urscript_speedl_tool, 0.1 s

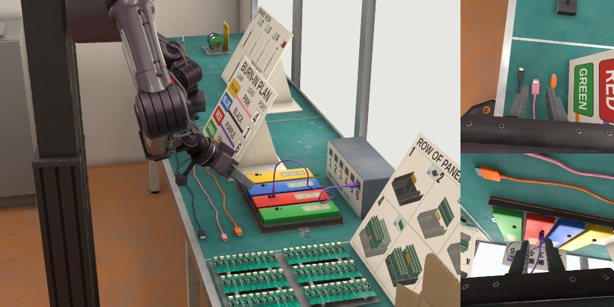R 30 826 1685, 71 68 20, -42 17 89, 24. L -145 853 2135, -10 89 44, 98 0 22, 28. Base. Camera 917, 0 41 91, 100 1 0

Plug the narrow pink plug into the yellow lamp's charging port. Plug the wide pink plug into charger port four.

speedl(in_tool([0.046, -0.036, -0.052, -0.20, 0.57, -0.81]), a=5) # right
rq_move(199) # right
speedl(in_tool([0.000, 0.000, 0.000, 0.00, 0.00, 0.00]), a=5) # left
rq_move(191) # left
set_base([0.000, 0.000, 0.00])
